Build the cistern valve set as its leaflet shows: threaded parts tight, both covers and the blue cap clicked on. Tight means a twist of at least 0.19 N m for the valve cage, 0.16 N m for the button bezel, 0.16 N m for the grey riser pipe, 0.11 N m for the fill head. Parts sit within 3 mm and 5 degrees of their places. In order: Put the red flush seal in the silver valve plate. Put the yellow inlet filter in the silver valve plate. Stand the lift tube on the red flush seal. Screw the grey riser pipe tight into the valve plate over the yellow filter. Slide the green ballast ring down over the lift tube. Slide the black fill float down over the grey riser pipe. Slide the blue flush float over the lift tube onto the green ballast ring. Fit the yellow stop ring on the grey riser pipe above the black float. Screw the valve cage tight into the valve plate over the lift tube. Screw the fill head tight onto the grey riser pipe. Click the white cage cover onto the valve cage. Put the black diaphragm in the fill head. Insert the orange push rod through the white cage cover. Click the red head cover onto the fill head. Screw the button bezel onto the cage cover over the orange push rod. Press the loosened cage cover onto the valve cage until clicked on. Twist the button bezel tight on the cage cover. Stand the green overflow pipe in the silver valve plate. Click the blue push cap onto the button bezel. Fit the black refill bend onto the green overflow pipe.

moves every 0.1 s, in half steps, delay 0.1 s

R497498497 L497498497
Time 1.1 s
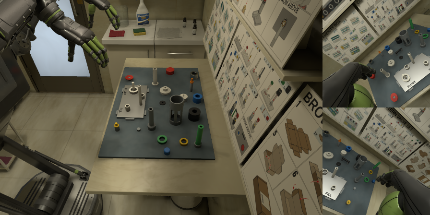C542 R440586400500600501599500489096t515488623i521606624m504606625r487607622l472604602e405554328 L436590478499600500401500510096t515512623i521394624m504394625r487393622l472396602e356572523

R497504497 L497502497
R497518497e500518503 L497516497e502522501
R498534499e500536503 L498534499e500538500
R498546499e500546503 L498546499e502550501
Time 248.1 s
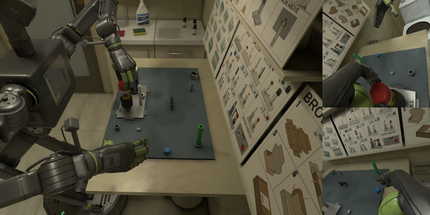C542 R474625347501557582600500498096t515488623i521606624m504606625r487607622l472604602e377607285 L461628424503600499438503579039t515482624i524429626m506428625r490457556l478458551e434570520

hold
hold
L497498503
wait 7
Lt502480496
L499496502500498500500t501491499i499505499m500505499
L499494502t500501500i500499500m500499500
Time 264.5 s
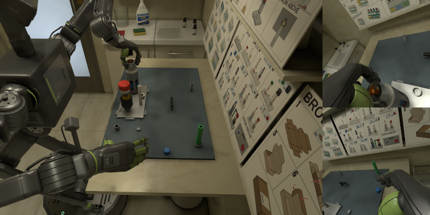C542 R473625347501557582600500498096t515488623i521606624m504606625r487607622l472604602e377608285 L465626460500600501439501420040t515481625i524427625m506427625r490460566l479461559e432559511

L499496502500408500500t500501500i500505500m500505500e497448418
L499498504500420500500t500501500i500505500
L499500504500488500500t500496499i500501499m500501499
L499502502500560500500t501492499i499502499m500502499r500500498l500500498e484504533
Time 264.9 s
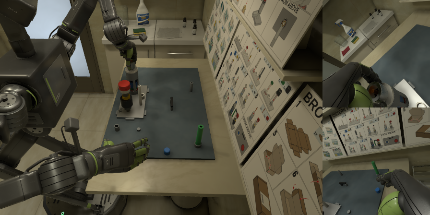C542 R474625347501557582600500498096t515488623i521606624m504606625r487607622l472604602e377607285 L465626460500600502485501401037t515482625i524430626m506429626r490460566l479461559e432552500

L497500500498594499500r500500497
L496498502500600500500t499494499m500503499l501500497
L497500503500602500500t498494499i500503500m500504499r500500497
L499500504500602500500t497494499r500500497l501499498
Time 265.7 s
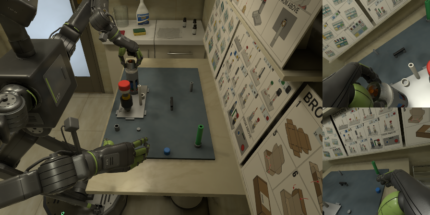C542 R473625347502557582600500498096t515488623i521606624m504606625r487607622l472604602e377608285 L464626459500600502400499509034t517479624i524431625m506429625r491461560l479461554e418574536

L500500503498596499500
L499500504498594499500
L500498503498592499500
L502500504498592499500r500498499l500499499e510548510
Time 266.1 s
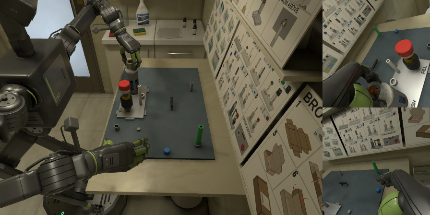C542 R473625347502557582600500498096t515488623i521606624m504606625r487607622l472604602e377607285 L464627459500600502430498572034t516479624i524431625m506429625r490460558l479460553e414588544

L502500504498594499500
L502500504500596500500
L503500503500600500500
L502500501499602502500
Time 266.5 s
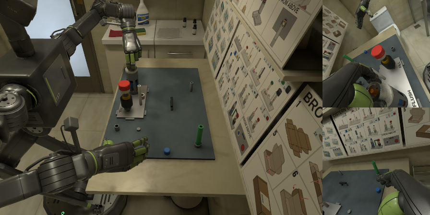C542 R473625347502557582600500498096t515488623i521606624m504606625r487607622l472604602e377607285 L463627460500600502495498600034t516479624i524431625m506429625r490458557l478459552e421593542

L502500501499600502500
L503500500498600499500
L503500500498602499500e569494443
L501500498500600500500
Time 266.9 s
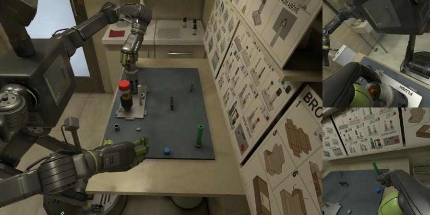C542 R473625347502557582600500498096t515488623i521606624m504606625r487607622l472604602e377607285 L463627460501600501564499576034t516479625i524431625m506429625r490458557l478459552e436594532

L501498498500574500500t496494498
L501498498500536500500
L500498497500510500500
hold
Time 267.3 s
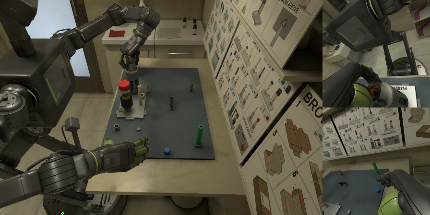C542 R473625347501557582600500498096t515488623i521606624m504606625r487607622l472604602e377607285 L464627460500600501586499551034t516479624i524431625m506429625r490458557l478459552e442594526

Lt496494499m500502499
L500498497500518500500t498497500i500501500m500501500
L501498496500544500500t501500500i500499500m500499500
L501498496500516500500t500502500i500497500m500498500e510498488
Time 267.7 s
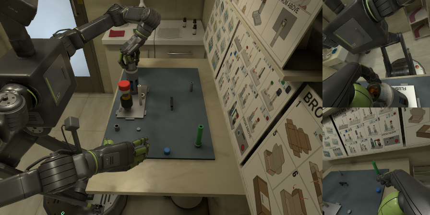C542 R473625347502557582600500498096t515488623i521606624m504606625r487607622l472604602e377607285 L464627460500600501593500537035t516480624i524431625m506429625r490458557l478459552e445594523

L499498494501452498500t500504500i500495500m500495500
L497498500500410497500t498505500i500493500m500494500r500500502l500501502e446498557
L496498505498398499500t498505500i500493500r500501504l500500503
L498496506498396499500t499501500i500496500l500501504e427500562
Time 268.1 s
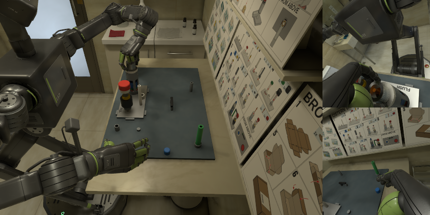C542 R473625347501557582600500498096t515488623i521606624m504606625r487607622l472604602e377607285 L464627459500600502561498579047t516485624i524423625m506423625r490458559l478459553e436594532

L500498503498396499500m500499500
L500498500498396499500r500500502
L499500502498396499500r500500502l500500502e431494537
L499498502498400499500r500500502
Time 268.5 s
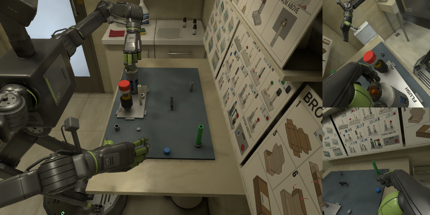C542 R473625347501557582600500498096t515488623i521606624m504606625r487607622l472604602e377607285 L464627459500600502486498599048t515485624i524422625m507422625r490459562l478460556e420593542

L499498502498404499500r500500502
L500498503500406500500r500500502l501500501
L502498501500406500500r500500502
L500498500500404500500e508456483
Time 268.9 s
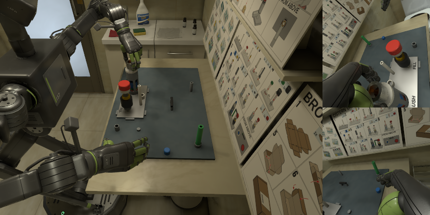C542 R473625347502557582600500498096t515488623i521606624m504606625r487607622l472604602e377607285 L464627460500600502424498565048t515485624i524422625m507422625r490459565l478460558e415590544

L500498500498402499500r500501501l500501501
L502498501500400500500
L502500501500400500500e548422434
L500500503500408500500
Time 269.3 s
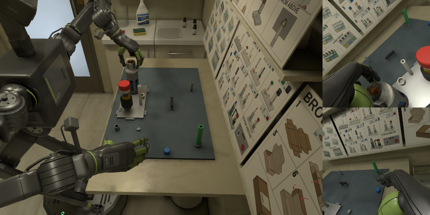C542 R473625347501557582600500498096t515488623i521606624m504606625r487607622l472604602e377607285 L464626460500600501400500497048t515485624i524422625m507422625r490460566l478461559e422576534

L500498503501442498500l501500501
hold
hold
hold
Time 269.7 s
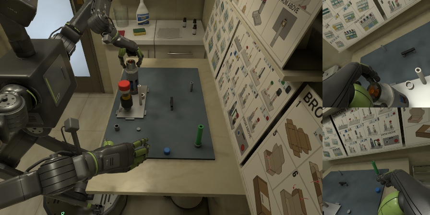C542 R473625347501557582600500498096t515488623i521606624m504606625r487607622l472604602e377607285 L465626460501600501404502472048t515485624i524422625m507422625r490460566l479461560e426570528

hold
L499500502499454502500t500495500i500505500m500505500
L499500502499410502500e539446416
L501498498502394501500i500505500e530432399
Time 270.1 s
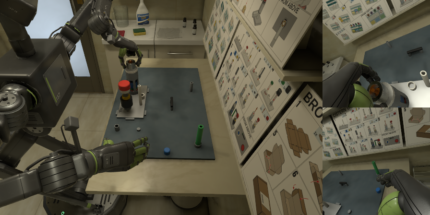C542 R473625347502557582600500498096t515488623i521606624m504606625r487607622l472604602e377607285 L464627460500600501418500443041t516482624i524425625m506426625r490460566l479461560e430565520

L501498498502392501500t499496500i500505500m500505500e510426392
L499498502500392500500t500501500i500505500e504440403
L499496504501406498500t500501500i500505500m500499500e500458420
L499500504500478500500t500499500i499501500m500501500e485474467
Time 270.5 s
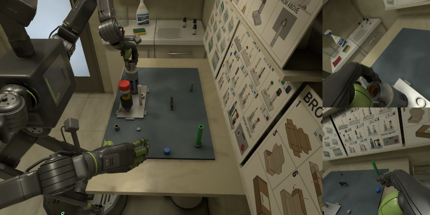C542 R473625347502557582600500498096t515488623i521606624m504606625r487607622l472604602e377607285 L465626460500600501482501402037t515481624i524430626m507428625r490460566l479461560e431552500

L499500502500556500500t500494499i499502499m500503499r500500499l500500499
L496500502500594500500t501491499i499503499m500505499r500500497l500500497
L497498503500600500500
L497498503500600500500t499493499r500500497
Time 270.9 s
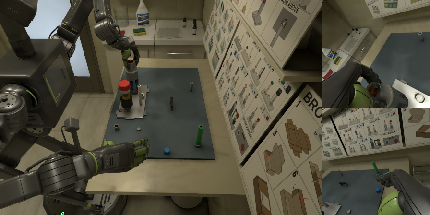C542 R473625347501557582600500498096t515488623i521606624m504606625r487607622l472604602e377607285 L465627460500600501432501426034t517479624i524431625m507429625r490460564l479461557e426554511

L497500503500600500500r500500497l501500498
L497500503500600500500t497493498l501499498
L497498503498600499500r500500497l501499498
L497500503498600499500t497493499l500500498e454584586
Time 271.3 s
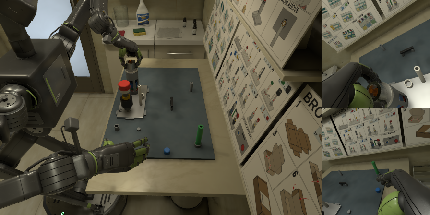C542 R473625347502557582600500498096t515488623i521606624m504606625r487607622l472604602e377607285 L464627459500600502400500492034t517479624i524430625m507429625r490460561l479460555e419569532

L499500502500600500500
L499498502500596500500i500504499r500499498l500499498
L500498503498592499500
L500498503498590499500
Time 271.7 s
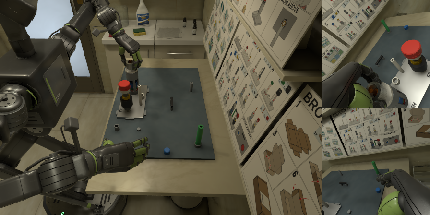C542 R473625347502557582600500498096t515488623i521606624m504606625r487607622l472604602e377607285 L464627459500600503420499560034t516479624i524431625m507429625r490460558l479459553e413584543

L502498501499590502500e517552511
L502500501499594502500t498494499i499503500r499499499
L502500501497598500500
L502498501497600500500
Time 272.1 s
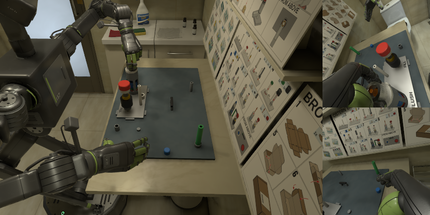C542 R473625347502557582600500498096t515488623i521606624m504606625r487607622l472604602e377607285 L463627459501600502478498597034t515479625i524431625m507429625r490459558l479459553e418592543

L503500500499600502500
L501500498500600500500e569496456
L501500498500600500500
L501500498499600502500
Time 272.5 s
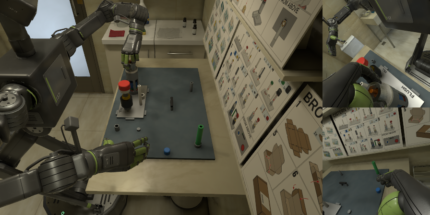C542 R473625347502557582600500498096t515488623i521606624m504606625r487607622l472604602e377607285 L463627460501600502550498587034t516479625i524431625m507430625r490459558l479459553e432593535

L503498497500600503500e570496436
L501498496502574501500t497492498r500499500
L501498496500534500500
hold
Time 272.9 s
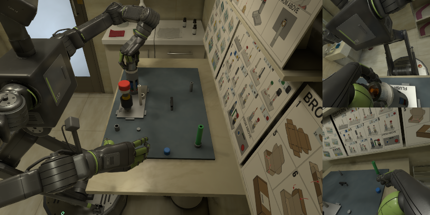C542 R474625347501557582600500498096t515488623i521606624m504606625r487607622l472604602e377607285 L464627460501600501586499551034t516479624i524431626m507430625r490458558l479459553e442592526

hold
hold
L500500500t498496500i500501500m500502500
Lt500499500i500501500m500501500
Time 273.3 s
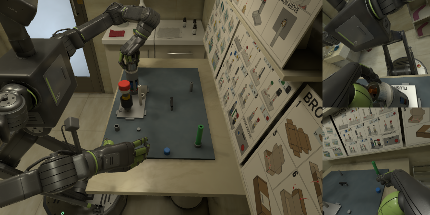C542 R473625347501557582600500498096t515488623i521606624m504606625r487607622l472604602e377607285 L464627460501600501586499550034t515479624i524431626m507429625r490458558l479459553e442592525

L500500500t500502500i500498500m500498500
Lt500504500i500496500m500496500
Lt500508500i500489500m500491500r500500501l500500501
Lt500521500i500476499m500481500r500501504l500500503
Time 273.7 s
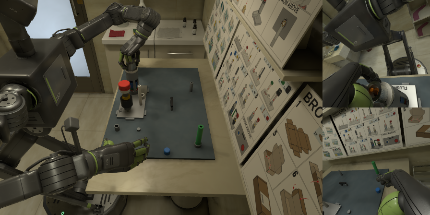C542 R473625347501557582600500498096t515488623i521606624m504606625r487607622l472604602e377607285 L464627459501600501586499550040t516482624i524428626m507426626r490458558l479459553e442592525

Lt500517500i500480500m500483500
Lt499511500i500488500r500500504l500500503
Lt499498500i500502500m500503500r500501505l501502505
L497504503500502500500i500504500m500505500
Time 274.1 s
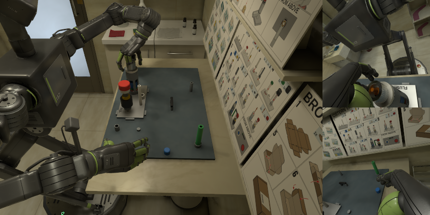C542 R473625347501557582600500498096t515488623i521606624m504606625r487607622l472604602e377607285 L464627459501600501586499550075t515499625i524408626m507409626r490459563l478459557e442592525

L499512504t500496500
L500516503500502500500t500496500i500504500m500505500r500500501
L500514503500502500500m500505500
L499508502t500497500i500504500m500505500
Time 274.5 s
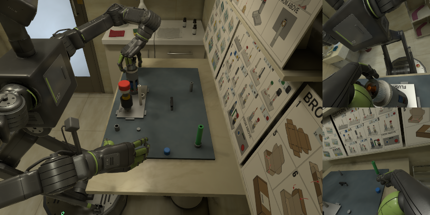C542 R474625347501557582600500498096t515488623i521606624m504606625r487607622l472604602e377607285 L464630460500600501587499549064t515494625i524413626m507417626r490460566l479461560e443594525

Lt500497500i500504500m500505500
Lt500497500i500504500m500506500
Lt500496500i500504500m500506500
Lt500496500i500505500m500506500
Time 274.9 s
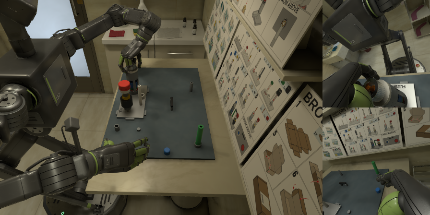C542 R473625347501557582600500498096t515488623i521606624m504606625r487607622l472604602e377607285 L464631459500600501587499549055t515490625i524418626m507422626r490460566l479461560e443594526

Lt500496500i500505500m500500499
Lt500496500i500505500
L499500504t500499500i500501500m500503499
Lt501493499i499504499m499507499r500500499l500500499
Lt501487498i499507499m499511498r500500497l500500497
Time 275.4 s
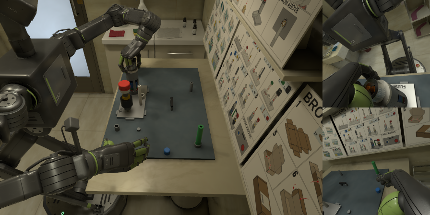C542 R473625347501557582600500498096t515488623i521606624m504606625r487607622l472604602e377607285 L464631460500600501587499549051t515488625i524420626m507423625r490460566l479461560e442594526

Lt501483498i499509499m500511498l501500497
L500502503r500500497
L500508503t501483498i499510499m500512497r500500497l501499497
L500508503
